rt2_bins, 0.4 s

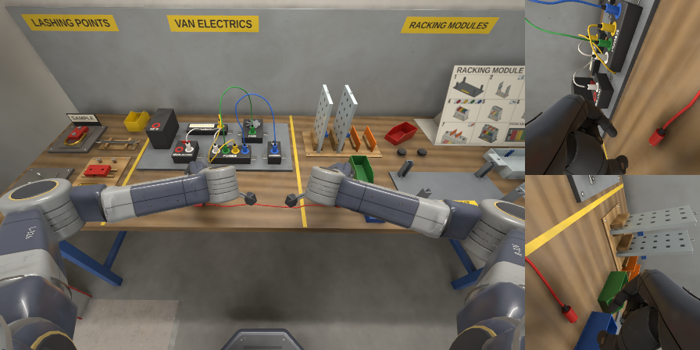R 506 -238 89, 1 -63 -78, 100 2 0, 15, tips 15 25 124, 15 68 126, 6 44 74, -10 40 66, -21 39 59. L 509 204 88, 0 62 -78, -100 0 0, 15, tips 15 -25 124, 16 -68 125, 6 -43 74, -10 -40 66, -22 -39 59. Base. Head 0 49. Camera 106 5 612, 66 0 -75, 0 -100 0

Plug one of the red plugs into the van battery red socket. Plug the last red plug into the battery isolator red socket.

0 129 127 127 128 129 128 213 128 128 128 128 128 128 128 128 128 128 128 128 128 128 128 129 127 128 128 129 128 215 128 128 128 128 128 128 128 128 128 128 128 128 128 128 128 130 127 128 128 128
